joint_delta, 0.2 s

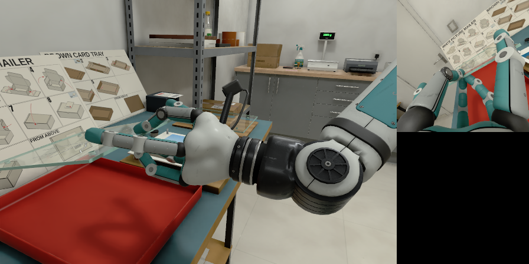R joints -60 37 86 -114 62 -50, 614 550 177, 99 10 3, 3 0 -100, 3, tips 0 -7 145, 90 -29 145, 6 9 144, -6 9 144, -90 -29 144. Torso joints 486. Base. Camera 360 818 315, 47 -81 -34, -86 -51 3

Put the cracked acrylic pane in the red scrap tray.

R501501502492504506518t500532470i500500500m498477485r502477486l500500500 B500500500
